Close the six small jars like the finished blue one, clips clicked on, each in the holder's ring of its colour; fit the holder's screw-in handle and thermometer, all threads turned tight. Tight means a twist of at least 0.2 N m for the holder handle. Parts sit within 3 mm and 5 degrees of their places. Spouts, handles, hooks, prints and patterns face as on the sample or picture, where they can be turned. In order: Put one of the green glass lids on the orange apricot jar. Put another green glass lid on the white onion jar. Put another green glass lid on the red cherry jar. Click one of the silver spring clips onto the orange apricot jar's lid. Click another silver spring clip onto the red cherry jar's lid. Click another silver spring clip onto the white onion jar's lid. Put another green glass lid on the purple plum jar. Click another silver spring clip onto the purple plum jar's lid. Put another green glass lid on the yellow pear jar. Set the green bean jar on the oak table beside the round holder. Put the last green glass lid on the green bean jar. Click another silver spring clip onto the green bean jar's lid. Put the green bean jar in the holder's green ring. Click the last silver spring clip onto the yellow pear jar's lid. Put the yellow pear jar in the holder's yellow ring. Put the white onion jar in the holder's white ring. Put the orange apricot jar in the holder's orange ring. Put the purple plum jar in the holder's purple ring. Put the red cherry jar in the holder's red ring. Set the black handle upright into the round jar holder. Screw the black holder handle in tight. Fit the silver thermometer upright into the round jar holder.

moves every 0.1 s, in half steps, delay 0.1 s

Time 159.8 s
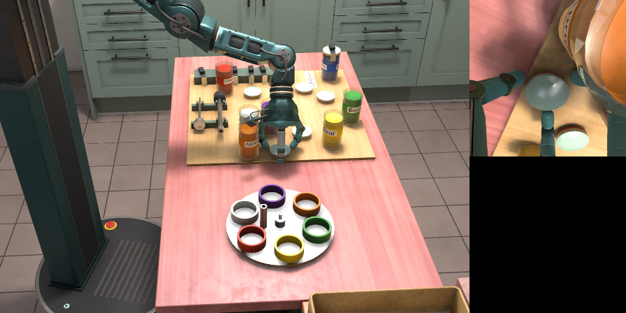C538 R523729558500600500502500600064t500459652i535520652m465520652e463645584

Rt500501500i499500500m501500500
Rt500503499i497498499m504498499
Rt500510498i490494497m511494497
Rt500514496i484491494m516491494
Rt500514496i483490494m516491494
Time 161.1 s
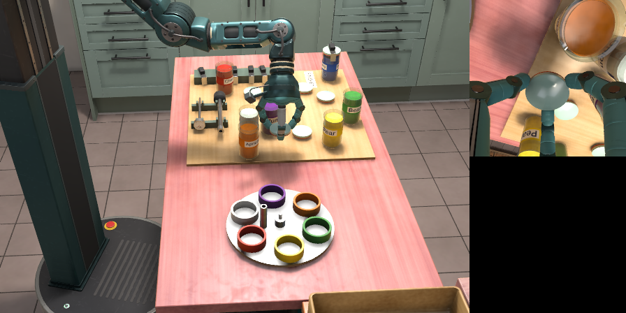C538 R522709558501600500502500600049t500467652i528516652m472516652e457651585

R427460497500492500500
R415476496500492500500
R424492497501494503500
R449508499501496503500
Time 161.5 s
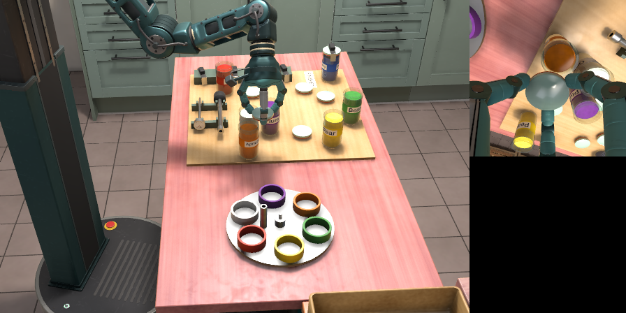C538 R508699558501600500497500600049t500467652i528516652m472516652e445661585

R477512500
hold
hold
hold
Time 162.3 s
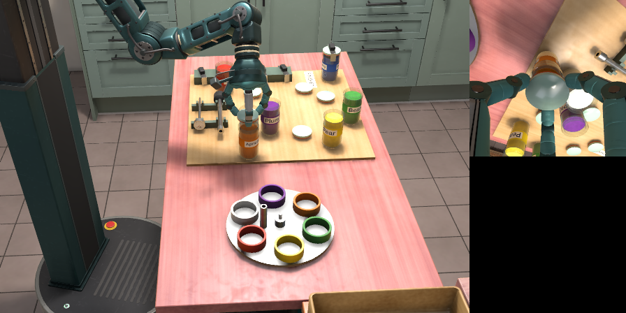C538 R501701558500600500495500600049t500467652i528516652m472516652e439664586

R501524498
R500516500
R500510500
hold
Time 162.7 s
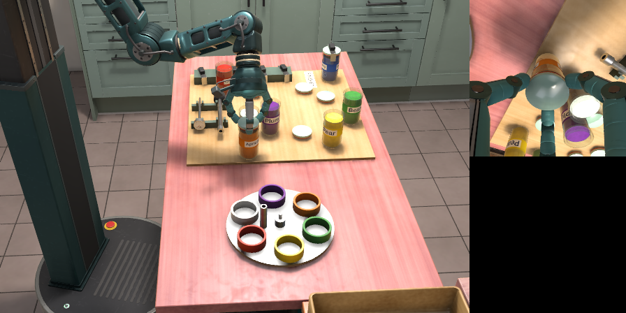C538 R502706557500600500496500600049t500467652i528516652m472516652e438665586

hold
R500502500t500510497i488493496m512493496
Rt500503499i496498499m504498499
Rt500499500i501500500m499500500
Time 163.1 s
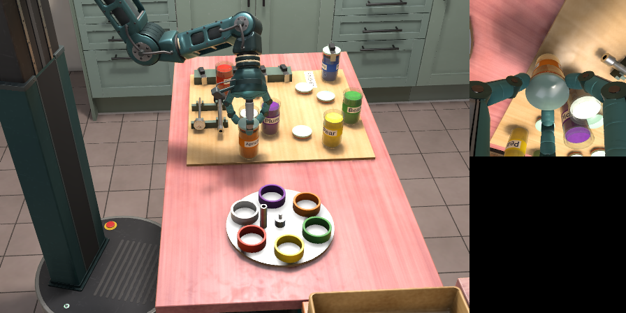C538 R502707557500600500495500600049t500467652i528516652m472516652e437665586

Rt500499500m499501500
R498500499t500498500i501501500m499501500
Rt500498500i502501500m498501500
R500498500t500494500i505503500m495503500
R502492501500498500500m495503500
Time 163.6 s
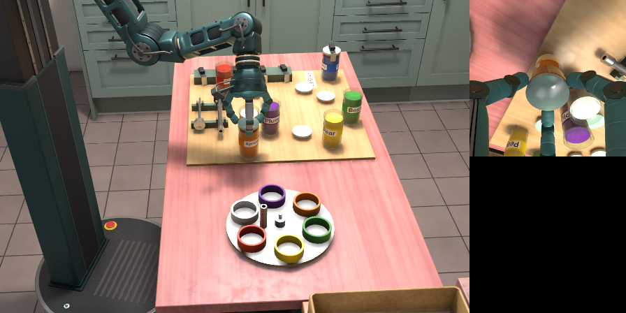C538 R501707557500600500495500600055t500464652i531518652m469518652e437665586

R506468513500494500500i504502500
R511446531500490500500
R522450563500480500500
R530468592500470500500
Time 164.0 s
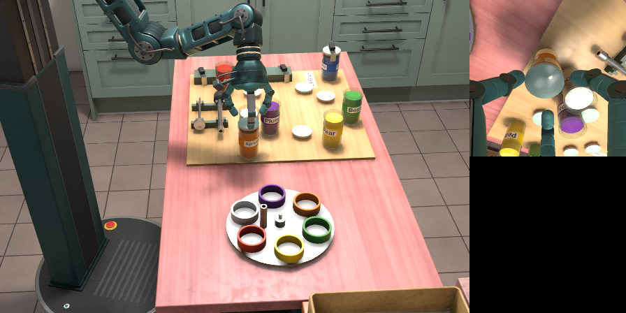C538 R503700560500600500491500600066t500459652i535520652m464521652e439664587

R536486605500466500500
R536496608500464500500
R536506605500464500500
R535518602500466500500
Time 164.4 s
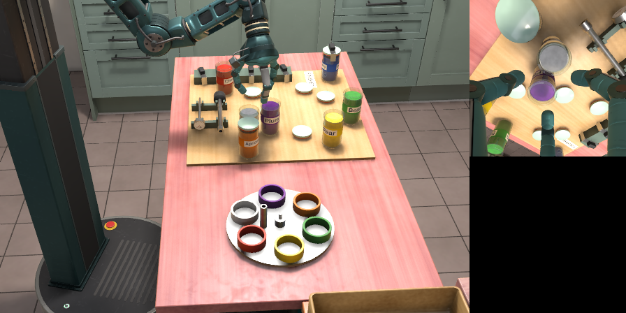C538 R510696582500600499467501595066t500459652i536521652m464521652e442662595

R533534598502468501500
R529550586503472499500
R518570554501482498500
R507580519
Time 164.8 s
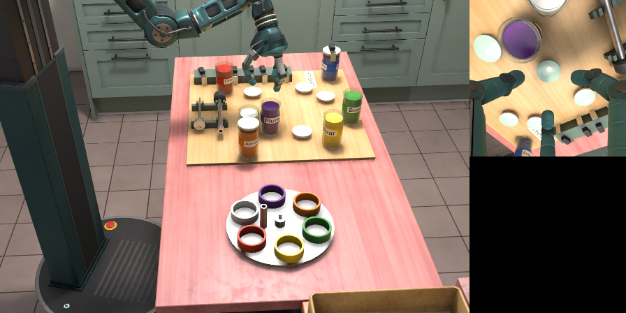C538 R517703603500600500446500584066t500459652i536521652m464521652e445660603

R500568500
R499546497
R499522497
hold
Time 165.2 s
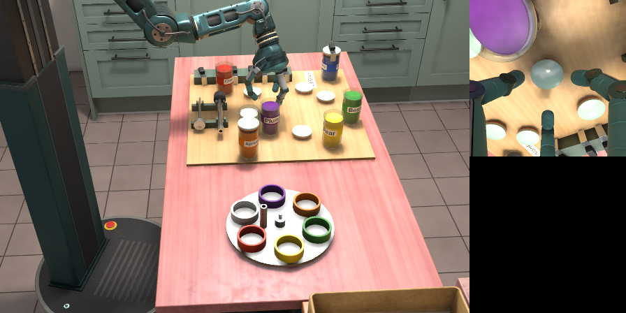C538 R518717606500600500443500582066t500459652i536521652m464521652e444661604

hold
hold
R500522500
R501544498
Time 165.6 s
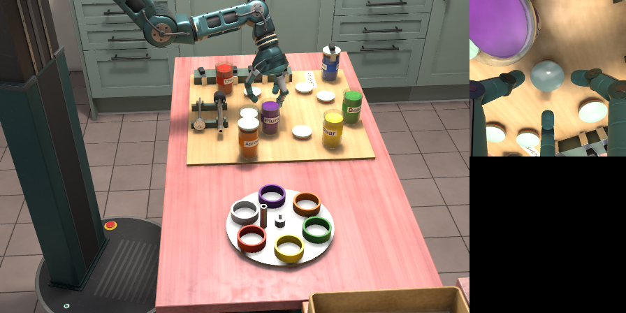C538 R518718606500600500443500582066t500459652i536521652m464521652e443661604

R501546498
R500536500
R500526500
R500516500
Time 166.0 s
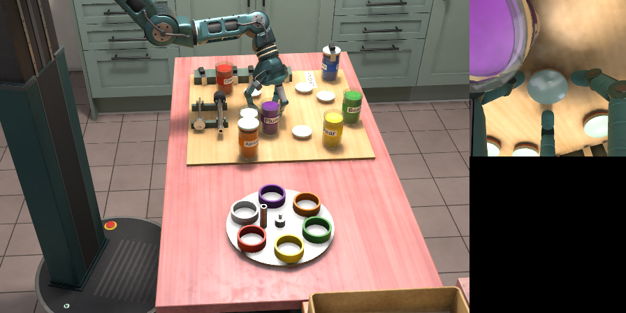C538 R518727606500600500443500582066t500459652i536521652m464521652e444660604

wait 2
R500500500
hold
Rt500502500i498499500m502499500
Rt500508500i493496500m506496500
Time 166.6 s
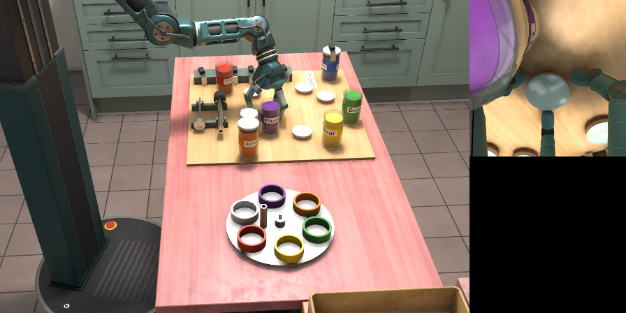C538 R518729606500600500443500582066t500459652i536521652m464521652e444660604

Rt500502500i499500500m501500500
Rt500504499i494497499m506497499
Rt500502500i499499500m501499500
Rt500504501i497498501m503498501
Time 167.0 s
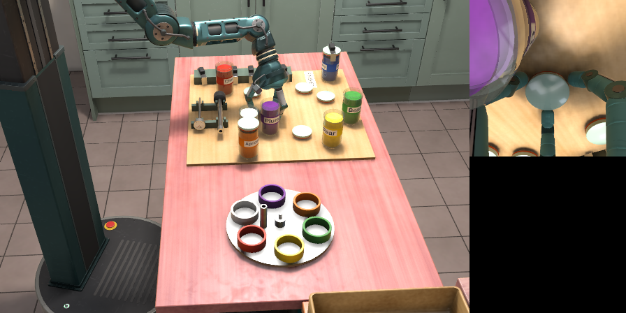C538 R518729606500600500443500582057t500463652i532518652m468519652e444660604

Rt500503501i497498501m503498501
Rt500499500i496498500
Rt500503499i496498499m503498499
Rt500509497i490494496m509495496
Rt500515496i484491494m515491494
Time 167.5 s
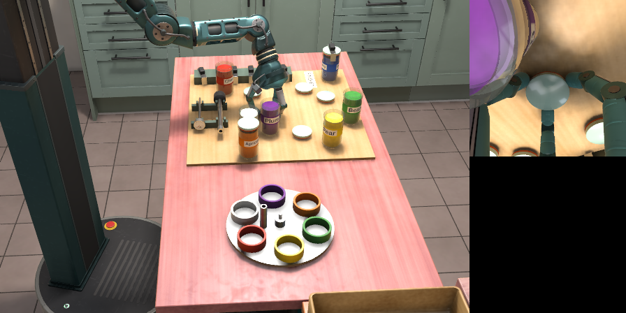C538 R518729606500600500443500582052t500466652i530517653m470517653e444660604

Rt500514496i484490494m516490494
R500494500
R500462500
R500428500
R498404499
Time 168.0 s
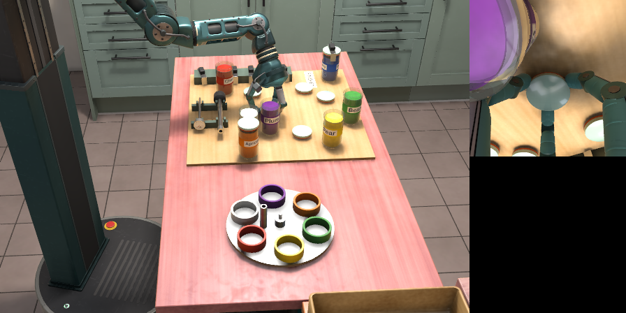C538 R518726606500600500443500582049t500468652i529517652m471517652e444660604

R496396495502498501500
R486404473502496501500
R473422445499492502500
R458448420499490502500
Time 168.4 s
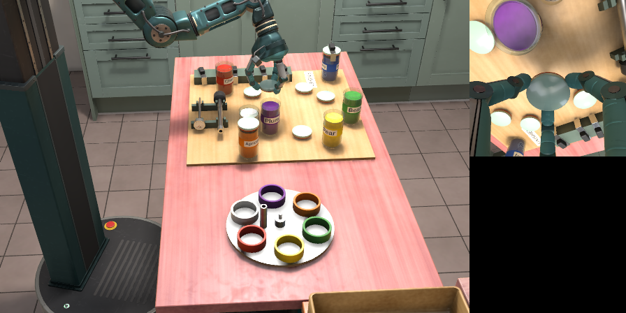C538 R516704603501600500442500581049t500468652i529517652m471517652e443661603

R451470408500488500500
R451488405500488500500
R454502412499488502500
R467516439499492502500
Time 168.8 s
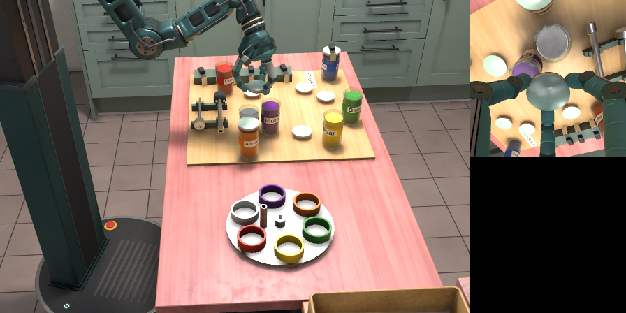C538 R507697585501600500435500576049t500468652i529517652m471517652e435666595

R484524469500496500500
R496516488
R499506497
hold
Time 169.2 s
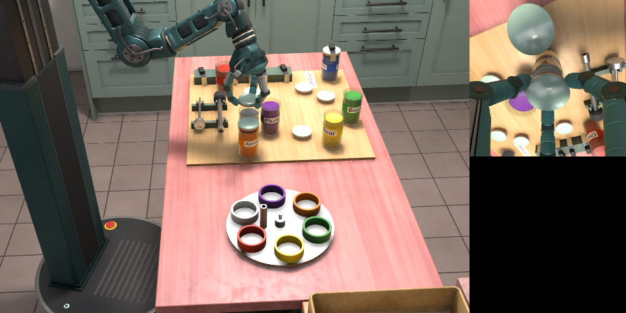C538 R502700576500600500432500573049t500468652i529517652m471517652e429668591

hold
R500516500
R500530500
R500528500
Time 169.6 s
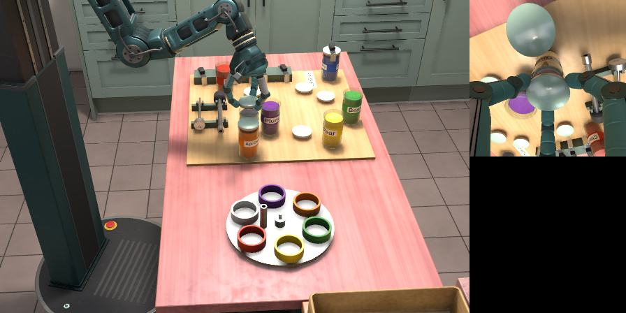C538 R502703576500600500432500574049t500468652i529517652m471517652e429669591

R500520500
R500512500
R500506500
hold
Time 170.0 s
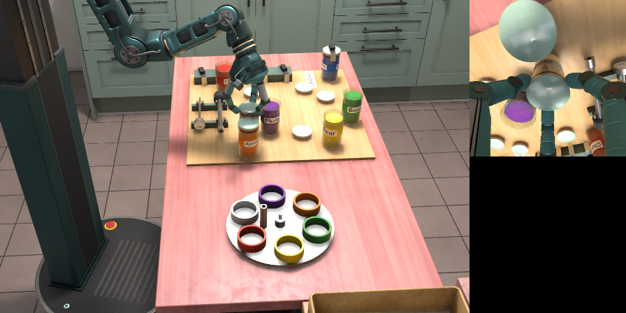C538 R502707576500600500432500574049t500468652i529517652m471517652e427669591

hold
hold
R501502498t500507498i491495497m509495497
Rt500501500i499499500m501499500
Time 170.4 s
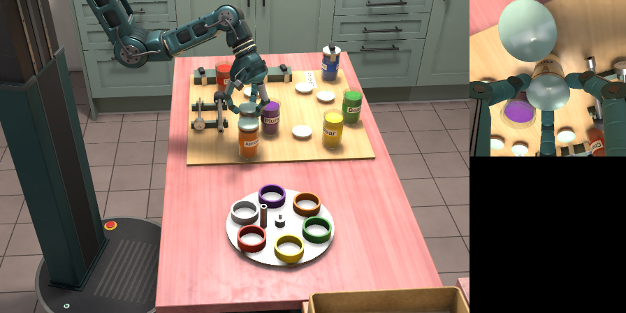C538 R502707576500600500432500574049t500468652i529517652m471517652e427669591

Rt500499500i501500500m499500500
Rt500498500i501501500m499501500
R500500500t500498500i502501500m499501500
Rt500497500i502501500m498501500
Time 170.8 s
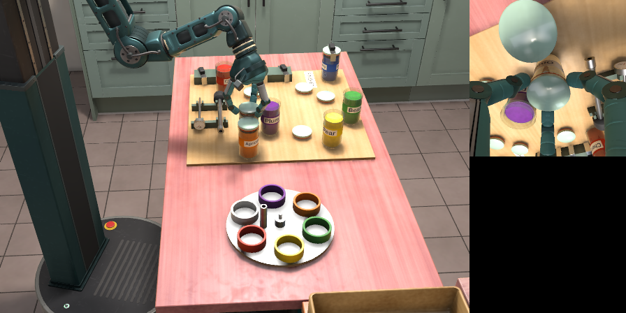C538 R502707575500600500432500574054t500466652i531518652m469518652e427669591

R500498500t500493500i505503500m494503500
R499492502500498500500m495503500
R500472514500494500500m497502500
R501456532500490500500
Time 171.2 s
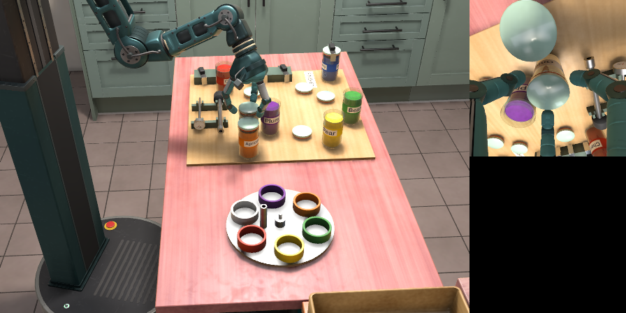C538 R502705576500600500431500573065t500459652i535520653m464521652e427669591

R506466563500478500500
R508488590499468502500
R506504603499464502500
R505514605500464500500
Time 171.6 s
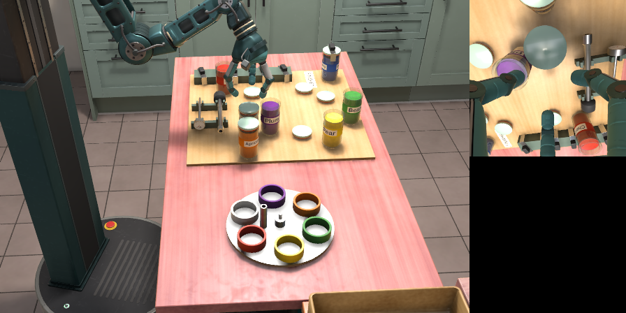C538 R503700591500600499419500559066t500459652i536521652m464521652e429669595

R506524603501464498500
R507528601503466499500
R507532599502466501500
R506538596500466500500
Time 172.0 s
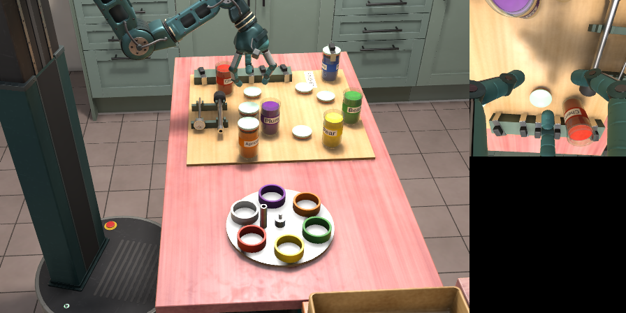C538 R504705614500600499407500536066t500459652i536521652m464521652e428669601

R507546587501470498500
R505548574503474499500
R504540547503484499500
R501530522501492498500
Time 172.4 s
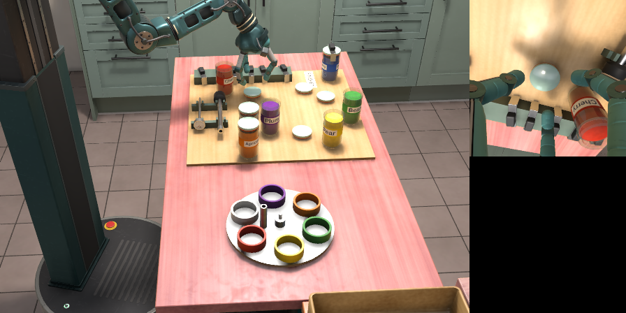C538 R506715631500600499401500514066t500459652i536521652m464521652e429668606

R500516507
R500506500
hold
hold
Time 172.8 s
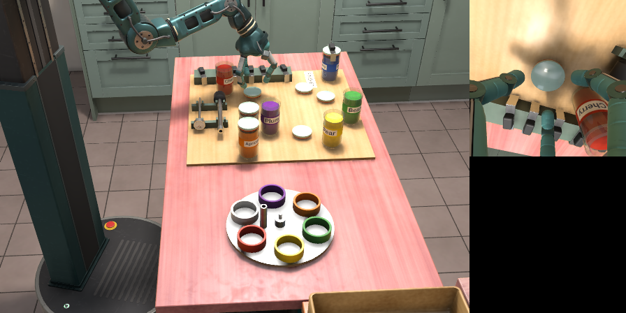C538 R506718633501600500401501513066t500459652i536521652m464521652e429667607

R501522498
R501544498502500501500
R499546497
R500536500500500500500
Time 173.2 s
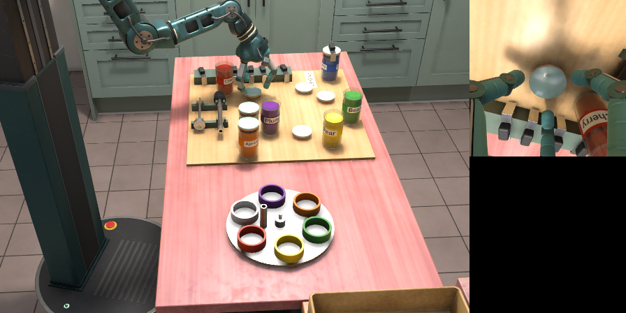C538 R506724633500600500401500513066t500459652i536521652m464521652e429668607

R500526500
R500516500
hold
hold
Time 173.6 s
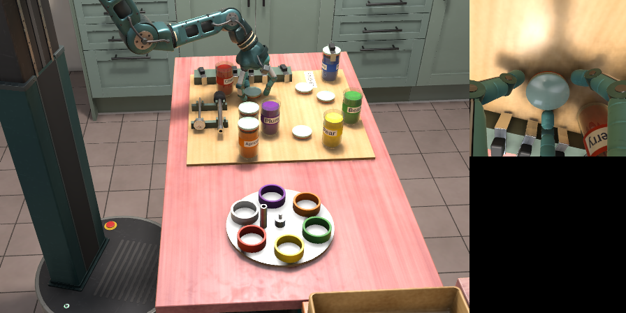C538 R506729633500600500401500513066t500459652i536521652m464521652e429667607

hold
Rt500506500i495497500m505497500
Rt500511500i491495500m509495500
Rt500503499i495497499m504497499
Rt500507498i489494497m510494497
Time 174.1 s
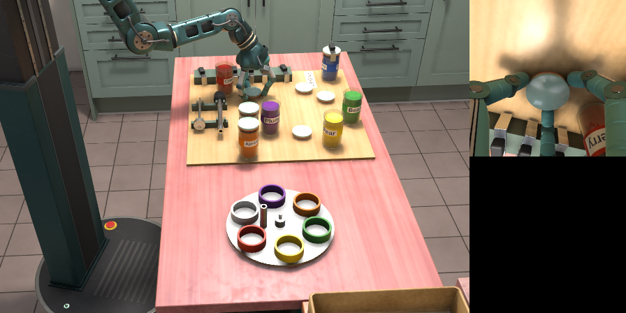C538 R506729633500600500401500513053t500466653i530518652m469518652e429668607

Rt500513496i484491494m516491494
Rt500514496i484490494m517490494
R500480500
R500446500m515491495
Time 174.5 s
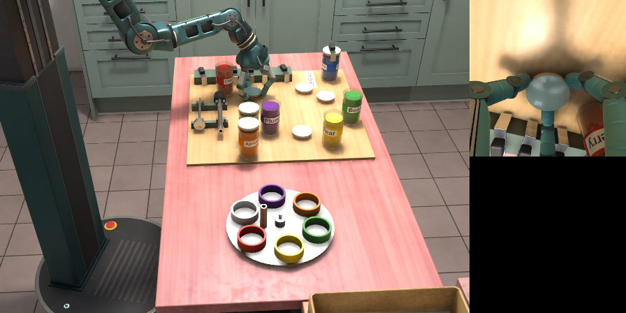C538 R506729633500600500401500513049t500467652i529517652m472516651e429668607

R500416500
R500398500
R483400504
R456416510
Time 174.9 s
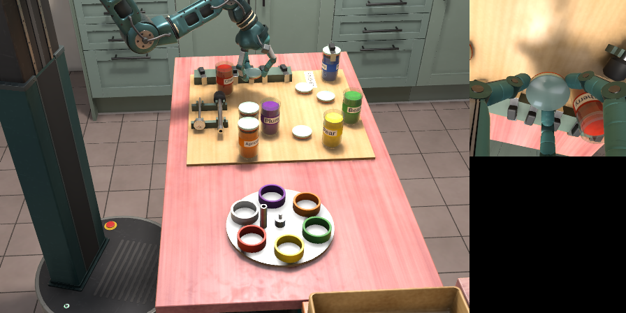C538 R505710633501600500401501513049t500467652i529517652m471516652e429667607

R429440515
R413464519
R421488517
R446508511
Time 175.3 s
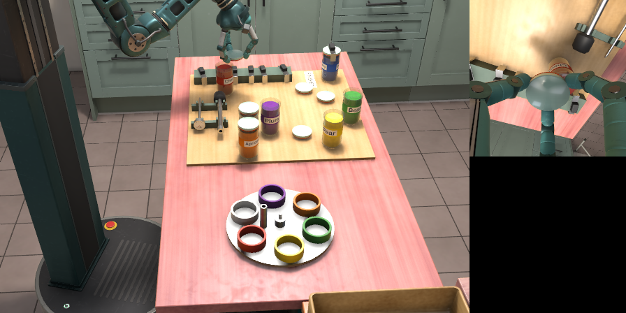C538 R490698636501600500401501512049t500467652i529517652m471516652e423669607

R472514506
hold
hold
hold
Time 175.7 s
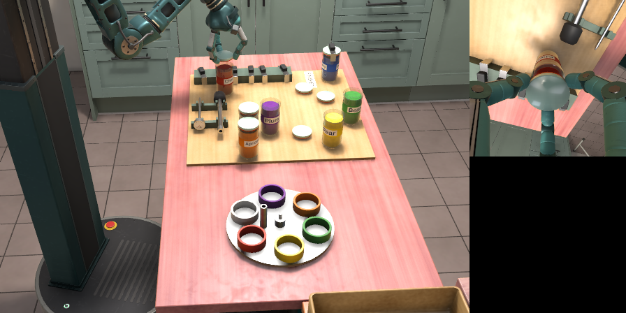C538 R485700637500600500401500513049t500467652i529517652m471516652e418671606

hold
R498516499
R500532500
R501530498
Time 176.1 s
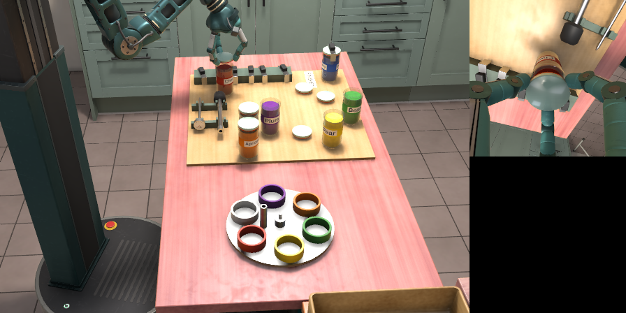C538 R485703637500600500401500513049t500467652i529517652m471516652e418671605

R501518498
R500510500
R499506502
hold
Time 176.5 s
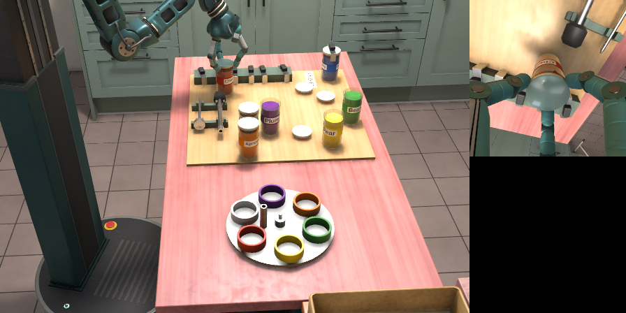C538 R485706637500600500401500513049t500467652i529517652m471516652e416672604

hold
hold
R501502498t500506499i492495498m508496498
Rt500501500i499500500m501500500
Rt500499500i501500500m499500500
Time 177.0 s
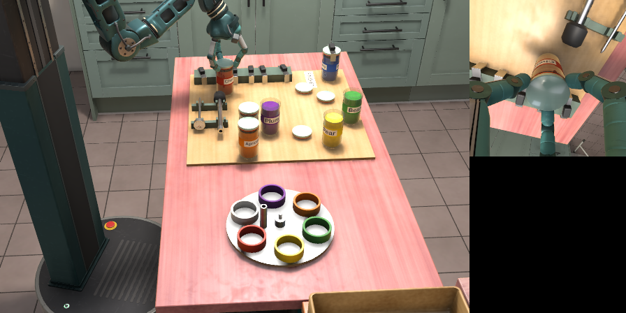C538 R485707637500600500401500513050t500467652i529517652m471517652e416672604

R500500500t500499500i501501500m499501500
Rt500498500i502501500m499501500
R500498500t500497500i502501500m498501500
R500496500i502501500m498501500
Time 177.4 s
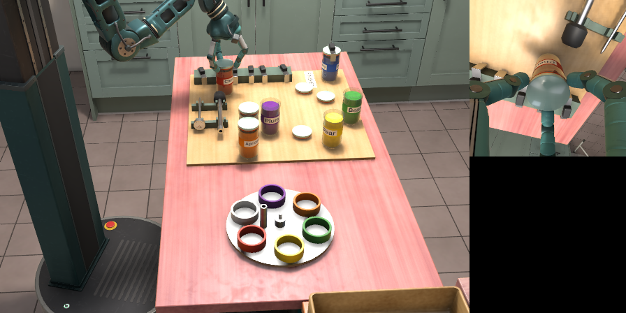C538 R485707637500600500401500513055t500464652i531518652m469518652e416672604

R500494500t500498500i502501500m498501500
R500482500t500498500i502501500m498501500
R500470500m498501500
R500478500
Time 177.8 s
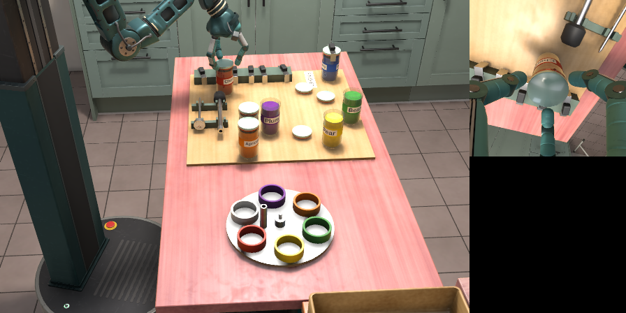C538 R485704637500600500401500513060t500461652i533519652m467519652e417671605

hold
hold
R496490518500510500500t500502500i498499500m502499500
R490482539500522500500t500508500i493496500m507496500
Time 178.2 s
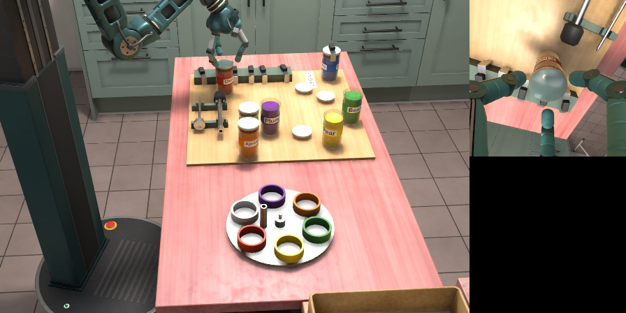C538 R485702637500600500401500514062t500461652i534519652m466520652e417671605

R484488556500530500500t500512500i490494500m510494500
R479504567500536500500t500512500i490494500m510494500
R480520570500538500500t500502500i499499500m501499500
R482530562500534500500t500504499i494497498m506497498
